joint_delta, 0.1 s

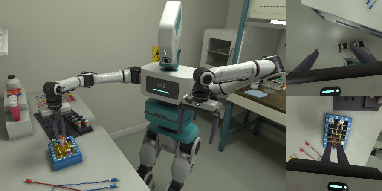R joints 88 41 -74 65 -98 102 -43, 574 -337 159, -1 0 -100, -91 42 1, 20. L joints -15 128 36 119 -50 85 -135, 342 278 280, 0 0 -100, 0 -100 0, 128. Torso joints 338. Base. Camera 1074 495 781, -76 -50 -41, -56 83 2

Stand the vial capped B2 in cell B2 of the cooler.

R495490498490495488499480 B500500500
